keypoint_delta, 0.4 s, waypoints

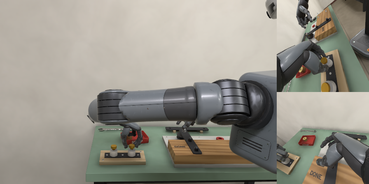R 228 428 1086, -65 73 -20, -14 13 98, 27, tips 17 17 123, 26 76 125, 6 44 75, -13 40 67. L -10 497 997, -1 100 1, -91 -1 -42, 31, tips 17 -23 123, 26 -70 125, 6 -71 125, -13 -41 66. Base. Camera 571, 1 25 97, 100 -5 0

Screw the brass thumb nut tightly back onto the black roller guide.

R500500500501499496500501505t500500500i500500500m500500500r500500500 L504500499530500484468498519t500495500i500502500m500507499r500500500 B500500500
